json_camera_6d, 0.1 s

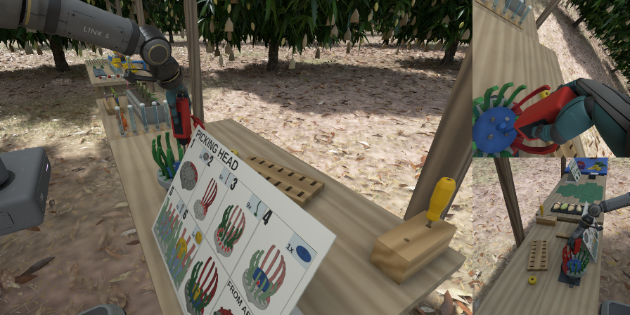R -153 -112 708, 4 89 45, 24 -45 86, 35, tips 14 14 105, 20 62 105, 5 62 105. Base. Camera 479, 0 -89 -46
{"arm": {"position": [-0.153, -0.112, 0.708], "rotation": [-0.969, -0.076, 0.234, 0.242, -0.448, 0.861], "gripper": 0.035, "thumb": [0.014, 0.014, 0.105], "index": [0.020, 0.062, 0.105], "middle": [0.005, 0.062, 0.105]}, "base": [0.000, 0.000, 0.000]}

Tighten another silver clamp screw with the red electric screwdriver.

{"arm": {"position": [-0.153, -0.107, 0.710], "rotation": [-0.969, -0.078, 0.234, 0.244, -0.446, 0.861], "gripper": 0.020, "thumb": [0.017, 0.053, 0.090], "index": [0.018, 0.044, 0.100], "middle": [0.004, 0.042, 0.097]}, "base": [0.000, 0.000, 0.000]}
